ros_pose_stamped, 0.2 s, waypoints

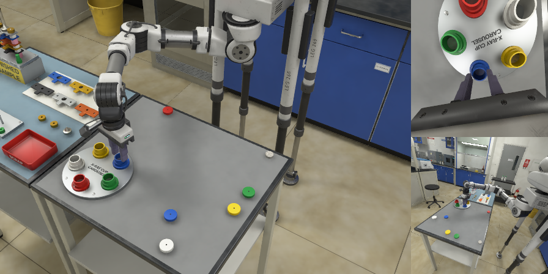R 769 -118 55, 1 0 -100, -19 -98 0, 33. Base. Camera 1393 579 972, -62 -39 -69, -53 85 0
pose: {position: {x: 0.7692, y: -0.1180, z: 0.0554}, orientation: {x: -0.996, y: 0.093, z: -0.003, w: 0.000}}
gripper: {position: 0.0329}
base: {forward: 0.0000, left: 0.0000, turn_left: 0.000}

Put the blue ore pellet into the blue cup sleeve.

pose: {position: {x: 0.7692, y: -0.1180, z: 0.0556}, orientation: {x: -0.996, y: 0.093, z: -0.001, w: 0.002}}
base: {forward: 0.0000, left: 0.0002, turn_left: 0.000}
